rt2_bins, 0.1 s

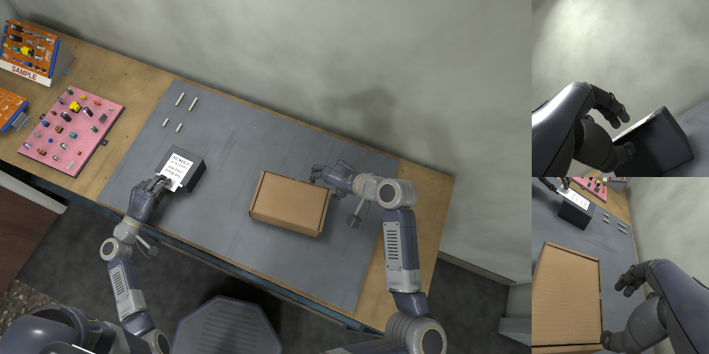R 570 -228 1065, 8 15 -99, 47 87 17, 57, tips 15 11 125, 23 83 126, 6 83 125, -10 40 66, -21 39 60. L 509 253 950, 86 -21 -47, -46 12 -88, 26, tips 14 -26 124, 24 -67 126, 6 -67 125, -10 -40 66, -22 -39 60. Base. Camera 209 -139 1949, 37 8 -93, 22 -97 0

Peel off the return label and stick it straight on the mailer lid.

0 128 128 128 128 128 128 104 128 128 128 128 128 128 128 128 128 128 128 128 128 128 128 128 128 128 128 128 128 189 128 126 128 128 130 128 128 130 128 128 128 128 128 128 128 128 128 128
